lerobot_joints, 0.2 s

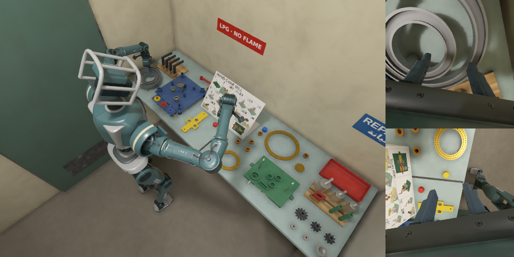R joints 118 71 -101 102 -78 103 103, 415 -379 1173, 0 0 -100, -95 -33 0, 46. L joints 90 53 -118 47 -71 70 130, 529 529 940, 0 1 -100, 66 75 1, 66. Torso joints 481. Base. Camera -160 -760 2153, 37 41 -83, 73 -69 -2
{"right_j1.pos": 118.3, "right_j2.pos": 71.1, "right_j3.pos": -101.3, "right_j4.pos": 102.5, "right_j5.pos": -77.9, "right_j6.pos": 103.0, "right_j7.pos": 102.8, "right_grip.pos": 42, "left_j1.pos": 89.9, "left_j2.pos": 52.6, "left_j3.pos": -118.0, "left_j4.pos": 47.4, "left_j5.pos": -71.0, "left_j6.pos": 69.7, "left_j7.pos": 130.4, "left_grip.pos": 60, "t1.pos": 480.9, "forward.pos": 0.0, "left.pos": 0.0, "turn_left.pos": 0.0}

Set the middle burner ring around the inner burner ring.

{"right_j1.pos": 118.3, "right_j2.pos": 71.1, "right_j3.pos": -101.3, "right_j4.pos": 102.5, "right_j5.pos": -77.9, "right_j6.pos": 103.0, "right_j7.pos": 102.8, "right_grip.pos": 42, "left_j1.pos": 89.9, "left_j2.pos": 52.6, "left_j3.pos": -118.0, "left_j4.pos": 47.4, "left_j5.pos": -71.0, "left_j6.pos": 69.7, "left_j7.pos": 130.5, "left_grip.pos": 30, "t1.pos": 480.9, "forward.pos": 0.1, "left.pos": 0.1, "turn_left.pos": 0.0}
